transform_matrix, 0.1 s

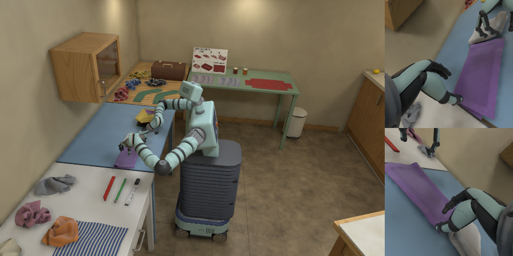R 506 51 63, 19 16 -97, 95 24 22, 34, tips 12 6 105, 17 38 100, 3 68 106. L 549 240 109, 10 -6 -99, -83 55 -12, 53, tips 13 -6 104, 18 -72 105, 3 -72 105. Base. Camera 13 1626 1227, 6 -84 -54, -99 -10 5
right matrix: -0.267 0.946 0.186 0.506 0.957 0.238 0.164 0.051 0.111 0.222 -0.969 0.063; gripper: 0.034; thumb: 0.012 0.006 0.105; index: 0.017 0.038 0.100; middle: 0.003 0.068 0.106
left matrix: -0.553 -0.827 0.103 0.549 -0.833 0.550 -0.063 0.240 -0.005 -0.120 -0.993 0.109; gripper: 0.053; thumb: 0.013 -0.006 0.104; index: 0.018 -0.072 0.105; middle: 0.003 -0.072 0.105
base: 0.000 0.000 0.000

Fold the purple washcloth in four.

right matrix: -0.347 0.926 0.150 0.507 0.933 0.324 0.155 0.058 0.095 0.194 -0.976 0.073; gripper: 0.035; thumb: 0.012 0.006 0.104
left matrix: -0.624 -0.777 0.086 0.558 -0.782 0.620 -0.065 0.234 -0.002 -0.108 -0.994 0.109; gripper: 0.054; index: 0.017 -0.073 0.105; middle: 0.004 -0.072 0.105
